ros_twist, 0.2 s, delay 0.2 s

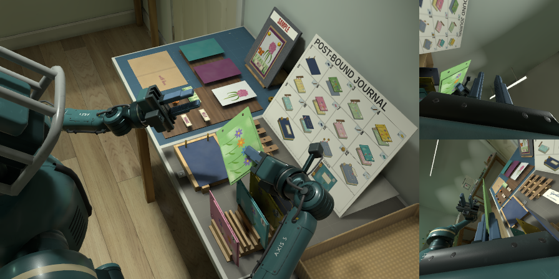R 532 -21 235, -12 96 -25, 73 -9 -68, 4. L 462 160 275, 79 -44 43, -36 24 90, 25. Base. Camera 146 -652 1021, 29 64 -71, 92 -40 0

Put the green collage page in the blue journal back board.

right_twist: {linear: {x: 0.083, y: 0.071, z: 0.030}, angular: {x: 0.26, y: 1.06, z: -0.25}}
right_gripper: {position: 0.000}
left_twist: {linear: {x: 0.033, y: -0.127, z: -0.029}, angular: {x: 0.37, y: 0.51, z: -0.14}}
left_gripper: {position: 0.025}
cmd_vel: {linear: {x: 0.000, y: 0.000}, angular: {z: 0.00}}
